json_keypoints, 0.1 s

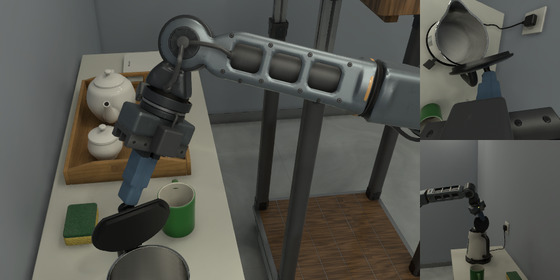R 580 -711 313, 34 -42 -84, 32 -79 53, 0. Camera 1065 -659 756, -80 10 -59, 12 99 0
{"arm": {"points": [539.4, -660.5, 413.9, 577.1, -703.6, 308.0, 583.5, -719.3, 318.5]}}

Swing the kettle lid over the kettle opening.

{"arm": {"points": [583.6, -641.9, 406.9, 615.3, -687.9, 300.2, 621.7, -703.6, 310.8]}}
